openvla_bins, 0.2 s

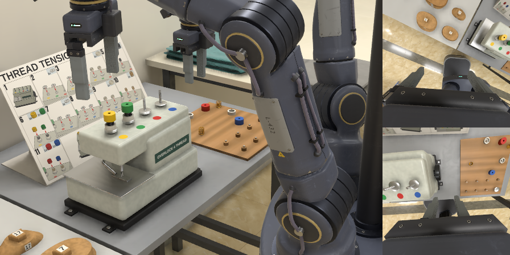R 10 -128 1558, 3 90 43, 59 -36 72, 40. L -153 -81 1051, 3 90 43, 28 -43 86, 110. Base. Camera 808, -3 -90 -43

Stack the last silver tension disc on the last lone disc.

156 129 155 128 128 128 93 128 128 128 128 128 128 255 128 128 128
